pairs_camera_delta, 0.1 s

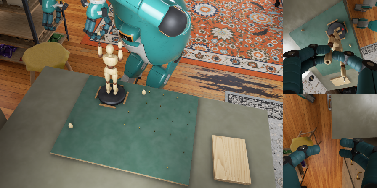R -395 -311 1226, -6 67 74, -21 72 -66, 35, tips 0 -27 129, 12 26 131, -12 25 131. L -165 -222 1043, -7 73 68, 67 -47 58, 4, tips 0 12 129, 12 -7 130, -12 -10 130. Base. Camera 990, 5 -66 -75

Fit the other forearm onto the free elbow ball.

R: position x=+0 y=+0 z=+0 grip=-1 thumb thumb_x=+0 thumb_y=+0 thumb_z=+0 index index_x=+0 index_y=-1 index_z=+0 middle middle_x=+0 middle_y=+0 middle_z=+0 | L: position x=-2 y=+9 z=+11 grip=-4 thumb thumb_x=+0 thumb_y=-4 thumb_z=-2 index index_x=+0 index_y=+1 index_z=+0 middle middle_x=+0 middle_y=+6 middle_z=-4
